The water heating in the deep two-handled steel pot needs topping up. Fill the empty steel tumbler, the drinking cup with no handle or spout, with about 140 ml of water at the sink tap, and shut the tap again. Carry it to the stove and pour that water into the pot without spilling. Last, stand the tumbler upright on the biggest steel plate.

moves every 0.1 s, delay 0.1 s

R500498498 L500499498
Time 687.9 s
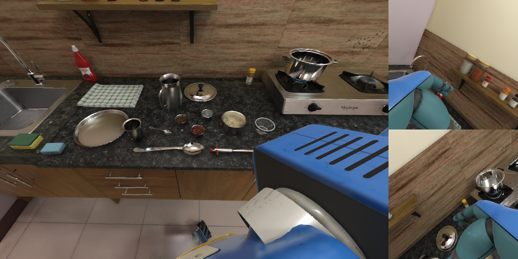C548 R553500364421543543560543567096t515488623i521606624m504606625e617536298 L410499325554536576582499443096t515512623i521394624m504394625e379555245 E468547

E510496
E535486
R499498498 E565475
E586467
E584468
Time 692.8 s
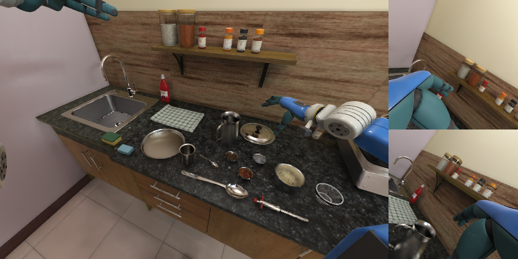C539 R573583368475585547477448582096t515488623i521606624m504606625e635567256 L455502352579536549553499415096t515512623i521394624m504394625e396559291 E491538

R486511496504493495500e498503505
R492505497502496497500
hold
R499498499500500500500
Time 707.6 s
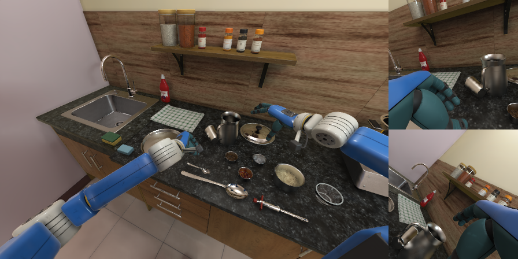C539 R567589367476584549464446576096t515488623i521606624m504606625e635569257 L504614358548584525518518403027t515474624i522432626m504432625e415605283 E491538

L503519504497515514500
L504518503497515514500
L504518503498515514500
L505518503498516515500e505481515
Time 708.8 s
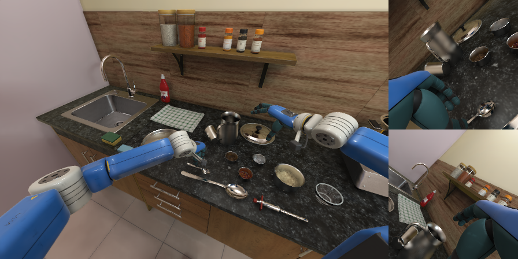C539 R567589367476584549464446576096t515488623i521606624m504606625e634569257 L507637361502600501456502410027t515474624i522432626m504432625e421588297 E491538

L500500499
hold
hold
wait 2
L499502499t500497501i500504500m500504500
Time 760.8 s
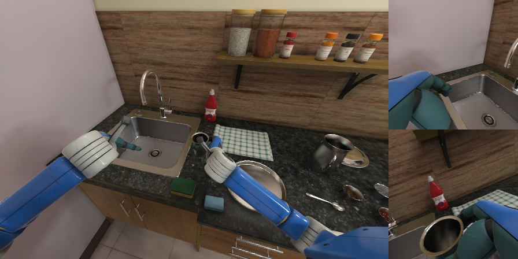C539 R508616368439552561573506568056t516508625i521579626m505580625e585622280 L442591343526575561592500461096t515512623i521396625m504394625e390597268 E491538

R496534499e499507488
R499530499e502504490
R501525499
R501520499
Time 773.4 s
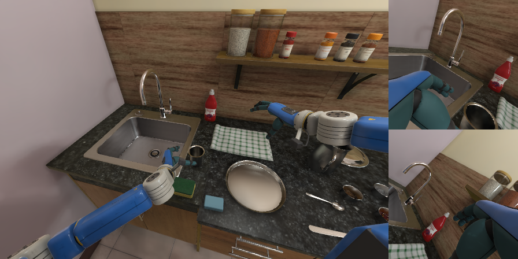C539 R566586366476584549463445575096t516487623i522606624m504607626e631533259 L492624358565550558566500425094t516508624i521400626m504398625e409616267 E491538

L518518515t499497499i500501499m500503500
L521518517500500499500t499500500i501500500m500501500e523503513
L520515517t500495501i500505501m500504500
L516512514t500498500i500501500m500501500
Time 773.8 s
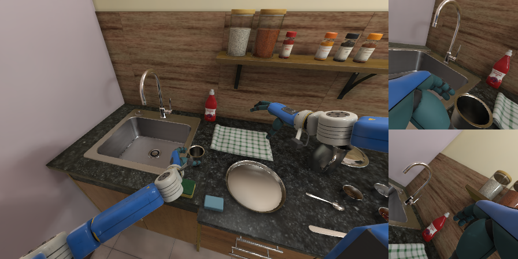C539 R566586366476584549463445575096t516487623i522606624m504607626e631533259 L499631364565550558566500425081t515501624i521406625m504405625e417618270 E491538

L511507509
R499498497 L506504505
L502501502
hold
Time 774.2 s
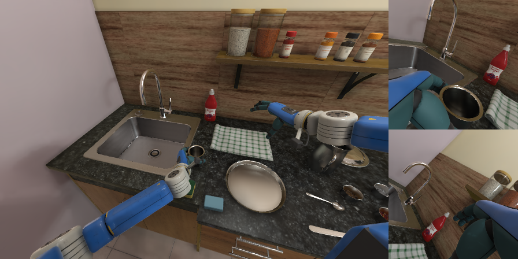C539 R566586366476584549463445575096t516487623i522606624m504607626e631533259 L505635368565549558566500425078t515499624i521407625m504407625e423618273 E491538

hold
R500498498
hold
hold
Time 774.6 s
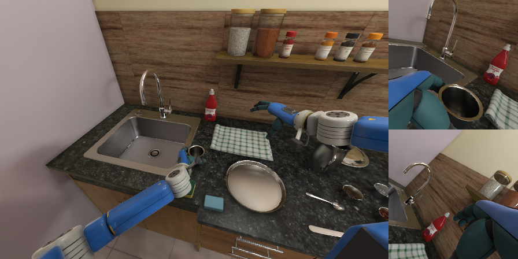C539 R566586366476584549463445575096t516487623i522606624m504607626e631533259 L505635369565549558566500425078t515499624i521407625m504407625e423619273 E491538

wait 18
Lt500494500i500505500m500505500
hold
Li500505500m500505500
Lt500495500i500505500m500505500
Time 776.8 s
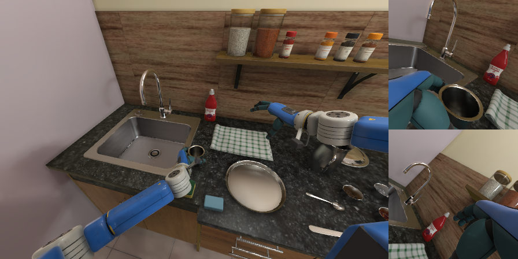C539 R566586366476584549463445575096t516487623i522606624m504607626e631533259 L505635369565549558566500425070t515495624i521410625m504410625e423619273 E491538

Lt500495500i500505500m500505500
Lt500495500i500505500m500505500
Lt500495500i500505500m500505500
Lt500496500i500505500m500505500
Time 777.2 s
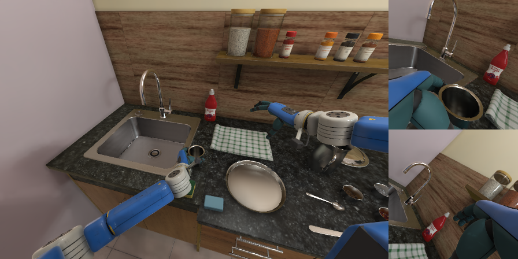C539 R566586366476584549463445575096t516487623i522606624m504607626e631533259 L505635369565549558566500425059t515490624i521416625m504416625e423619273 E491538

Lt500501500i500505500m500501500
Lt500498500i500501500
Lt500491500i500503500m500502500
Lt501485499i500506499m500504499
Lt501484498i500508499m500505499
Lt501485498i500510499m500507499
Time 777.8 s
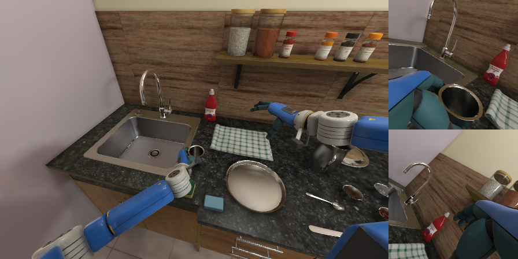C539 R566586366476584549463445575096t516487623i522606624m504607626e631533259 L505635369565549558566500425054t515488625i521419625m504418626e423619273 E491538

hold
hold
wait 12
L500497499
L500494499
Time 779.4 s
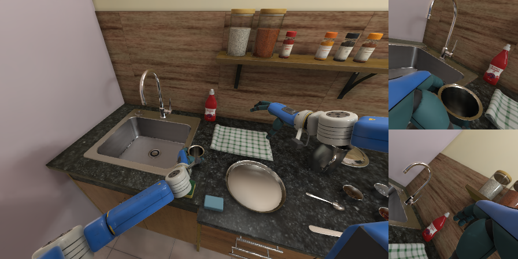C539 R566586366476584549463445575096t516487623i522606624m504607626e631533259 L505635369565549558566500425053t515488624i521420625m504419625e423619273 E491538

L500489499
L499483499
L499476498e497492508
L499469498e496489511
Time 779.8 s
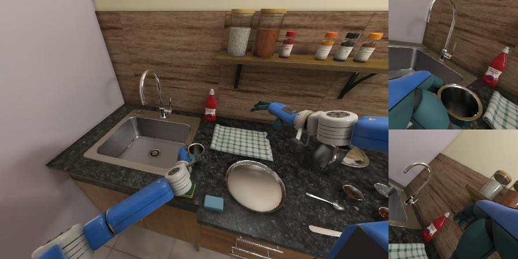C539 R566586366476584549463445575096t516487623i522606624m504607626e631533259 L505631369565549558566500425053t515488624i521420625m504419625e423618274 E491538

L498462496e496489511
L497459492500499500500e497491510
L496456486500497500500e498492509
L494455481500496500500e499492508
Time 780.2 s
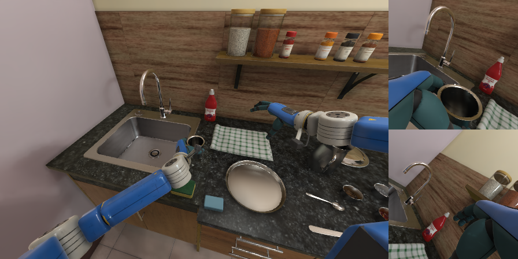C539 R566586366476584549463445575096t516487623i522606624m504607626e631533259 L504617367565550558567500426053t515488624i521420625m504419625e421614277 E491538

L493455478500496500500e500493507
L493458476500496500500e501494507
L493462478500496500500e503494507
L494468481500497500500e504494507
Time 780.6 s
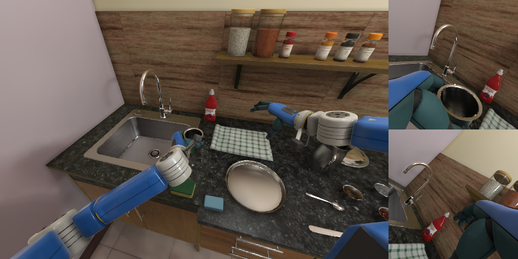C539 R566586366476584549463445575096t516487623i522606624m504607626e631533259 L502600359561550562571500430053t515488624i521420625m504419625e421612280 E491538

L495474485500498500500e504495507
L497482489500498500500e503497506
L498488493
hold
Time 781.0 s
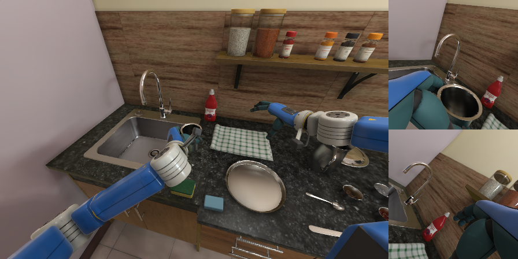C539 R566586366476584549463445575096t516487623i522606624m504607626e631533259 L500591354559550564573500432053t515488624i521420625m504419625e422610283 E491538

hold
hold
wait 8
B501501500
Lt500485498 B505510503
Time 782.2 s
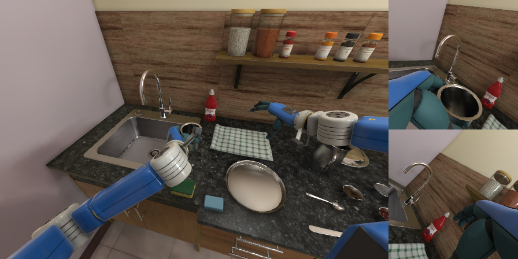C539 R566586366476584549463445575096t516487623i522606624m504607626e631533259 L500591353559550564574500432053t515488624i521420625m504419625e422609283 E491538

B511523506
R496498499500500500500 B517538509
B521548512
B524554514
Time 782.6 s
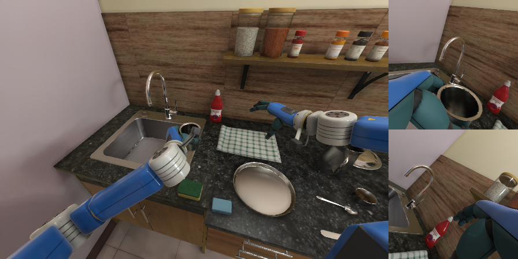C539 R564586366475583549463445575096t516487623i522606624m504607626e629532258 L498591353558550564574500432053t515488624i521420625m504419625e420610282 E491538

B524554514
B522548512
B517537510
B511523507
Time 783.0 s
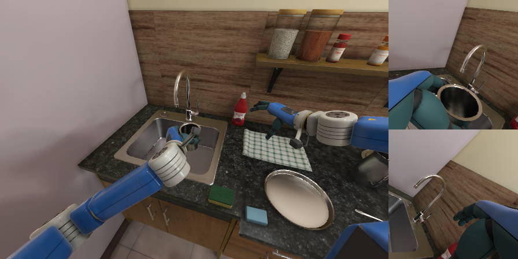C539 R566585366477584549462445575096t516487623i522606624m504607626e636532258 L500591353559549564573499432053t515488624i521420625m504419625e426609282 E491538

B505511503
R509499497 B506509503
B514519506
B524534509
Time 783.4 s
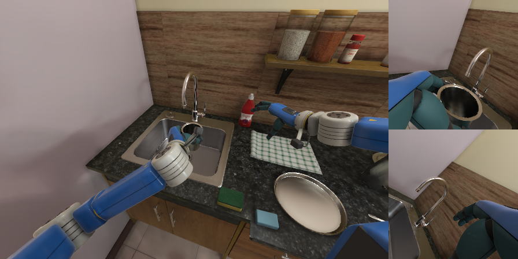C539 R566586366476583550463445575096t516487623i522606624m504607626e632533259 L501590354559550564573500432053t515488624i521420625m504419625e423609284 E491538

B530545511
B533551513
B533549514
B530544512
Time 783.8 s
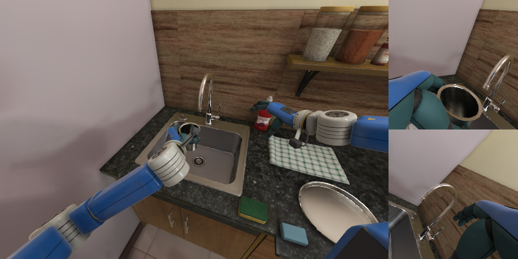C539 R565586365476584549463445575096t516487623i522606624m504607626e633532256 L498591353559550564574499432053t515488624i521420625m504419625e424609280 E491538

B523533509
B515520506
hold
hold
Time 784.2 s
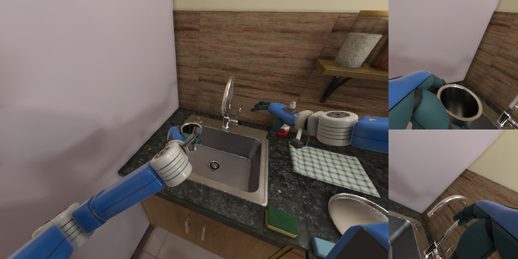C539 R567585366477584549463446575096t516487623i522606624m504607626e635533258 L501591353559549563573499432053t515488624i521420625m504419625e426609283 E491538

hold
hold
hold
hold
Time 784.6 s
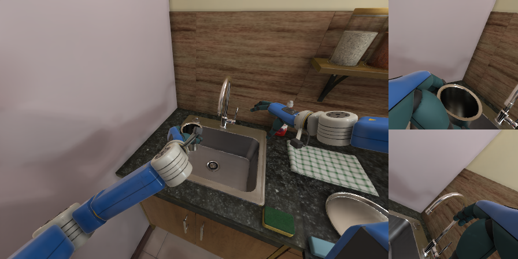C539 R566586366475583549463445575096t516487623i522606624m504607626e630533259 L500590353559550564574500432053t515488624i521420625m504419625e421609284 E491538

hold
hold
hold
hold
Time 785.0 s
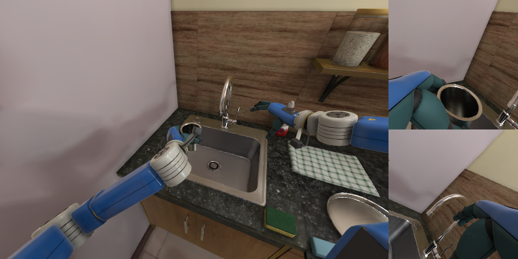C539 R566586366476584549463445575096t516487623i522606624m504607626e631533259 L500591353559550564574500432053t515488624i521420625m504419625e423609283 E491538

hold
hold
hold
hold
hold
